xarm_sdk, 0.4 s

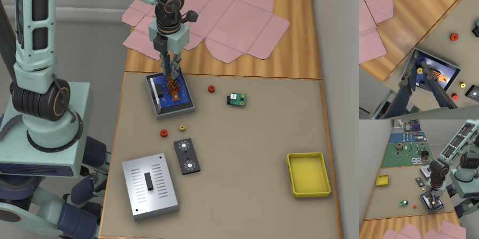R 327 222 62, 0 0 -100, 85 -53 0, 15. Base. Camera 417 -712 1176, -4 56 -82, 100 6 -1
arm.set_servo_cartesian([326.9, 221.6, 62.0, 179.9, -0.3, 58.2])
arm.set_gripper_position(95)
base.move(0.0, 0.0, 0.0)

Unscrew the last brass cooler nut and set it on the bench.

arm.set_servo_cartesian([320.7, 222.1, 61.9, 179.9, -0.3, 105.2])
arm.set_gripper_position(0)
base.move(-0.2, 0.0, 0.0)
